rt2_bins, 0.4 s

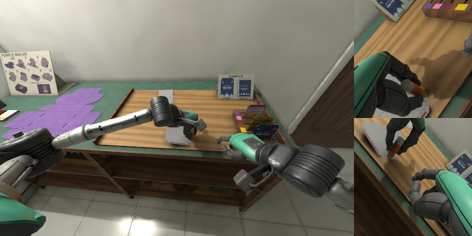R 449 -47 815, 15 10 -98, 82 54 18, 0, tips 32 78 94, 28 110 121, 5 40 64, -10 37 58, -22 37 55. L 518 101 809, 2 -8 -100, -97 25 -4, 12, tips 16 -32 124, 21 -59 127, 4 -58 126, -21 -132 109, -20 -37 55. Base. Head 18 29. Camera 190 28 1204, 69 27 -67, 30 -95 -7

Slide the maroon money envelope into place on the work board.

0 128 128 128 128 128 128 255 128 128 128 128 128 128 128 128 128 128 128 128 128 128 128 123 130 137 128 129 104 255 128 128 128 128 128 128 128 128 128 128 128 128 128 128 128 128 128 128 128 128
